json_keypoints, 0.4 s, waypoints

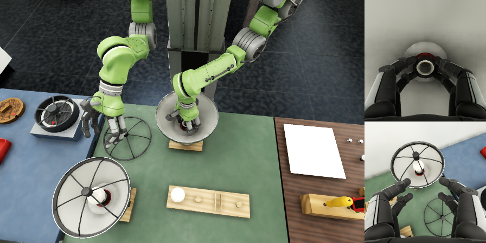R 480 -246 340, 62 -25 -75, -38 -93 0, 57, tips 18 -37 146, 18 36 147, -18 36 147, -18 -36 147. L 302 -1 158, 0 0 -100, -76 -65 0, 33, tips 19 25 146, 18 -24 146, -18 -25 146, -18 25 146. Base. Camera 697 40 890, -48 -7 -88, -12 99 -2
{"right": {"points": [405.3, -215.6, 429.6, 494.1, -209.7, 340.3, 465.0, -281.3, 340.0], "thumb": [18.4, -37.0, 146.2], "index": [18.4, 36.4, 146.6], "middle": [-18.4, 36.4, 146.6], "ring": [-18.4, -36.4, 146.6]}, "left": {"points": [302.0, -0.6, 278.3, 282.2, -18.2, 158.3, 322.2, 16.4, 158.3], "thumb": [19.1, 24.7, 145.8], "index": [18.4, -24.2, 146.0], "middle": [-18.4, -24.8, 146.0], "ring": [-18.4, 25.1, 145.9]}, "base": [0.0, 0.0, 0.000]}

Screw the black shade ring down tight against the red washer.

{"right": {"points": [404.1, -215.4, 429.8, 493.1, -209.2, 340.6, 463.7, -281.4, 340.3], "thumb": [18.4, -37.8, 146.4], "index": [18.4, 36.7, 146.7], "middle": [-18.4, 36.7, 146.7], "ring": [-18.4, -36.7, 146.7]}, "left": {"points": [301.6, -0.2, 278.9, 286.3, -11.7, 158.9, 317.0, 10.8, 158.8], "thumb": [18.3, 16.2, 143.3], "index": [18.9, -10.7, 141.6], "middle": [-17.9, -11.4, 141.5], "ring": [-17.9, 11.5, 141.4]}, "base": [-0.6, 0.4, 0.000]}
